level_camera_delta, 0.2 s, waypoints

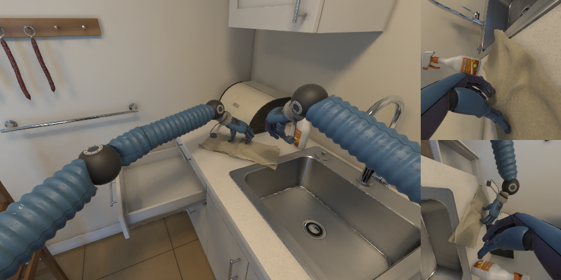R 261 369 641, 39 85 36, -67 0 74, 18, tips 15 25 144, 23 58 142, 6 59 142, -11 59 138. L 139 527 875, 12 89 44, -98 5 18, 69, tips 15 1 143, 23 -84 142, 6 -84 142, -11 -84 137. Camera 1457, 0 51 86, 100 0 0

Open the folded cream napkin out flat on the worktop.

R500500500t500500500i500500500m500500500r500500500 L503504500500500500501t500501500i500500500m500500500r500500500
